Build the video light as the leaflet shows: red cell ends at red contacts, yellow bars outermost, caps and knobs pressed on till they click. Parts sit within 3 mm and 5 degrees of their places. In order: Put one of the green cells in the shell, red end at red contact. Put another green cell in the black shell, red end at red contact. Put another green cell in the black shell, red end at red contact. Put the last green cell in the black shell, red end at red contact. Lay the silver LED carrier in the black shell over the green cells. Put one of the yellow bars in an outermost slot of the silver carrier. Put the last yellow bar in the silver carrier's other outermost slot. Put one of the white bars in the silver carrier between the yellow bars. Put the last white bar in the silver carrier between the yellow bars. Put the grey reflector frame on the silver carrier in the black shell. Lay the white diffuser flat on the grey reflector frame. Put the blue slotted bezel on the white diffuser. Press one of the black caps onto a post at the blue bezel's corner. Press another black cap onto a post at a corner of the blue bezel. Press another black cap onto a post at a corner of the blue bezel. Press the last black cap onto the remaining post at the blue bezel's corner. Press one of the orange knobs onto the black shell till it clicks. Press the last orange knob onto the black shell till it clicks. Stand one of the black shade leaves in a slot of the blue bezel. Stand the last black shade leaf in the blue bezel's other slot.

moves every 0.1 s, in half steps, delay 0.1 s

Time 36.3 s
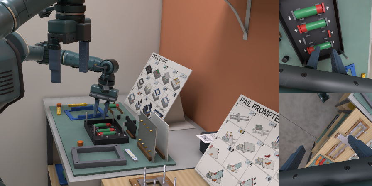C516 R463559471500600499537501593110e423534416 L467643642485599495402485511028e404582667

L495494578511434487500
L500494581509434485500
L503496584509434485500
L508498587507434486500
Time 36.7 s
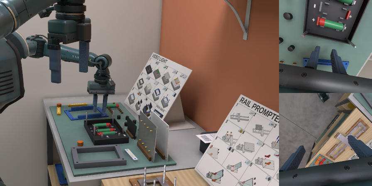C516 R463559471500600499537501593110e423534416 L466642658496600499407496462028e395576669

L512498590504434484500
L515498591502436483500
L517498593502436483500
L521498592500434484500
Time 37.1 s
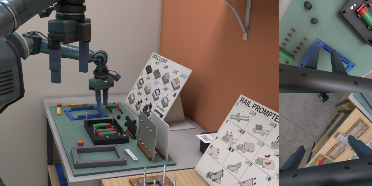C516 R463559471500600499537501593110e423534416 L468641677506600502435506424028e391573670

L523500591498434482500
L525502591495436481500
L526504588495436481500
L528504579493438481500
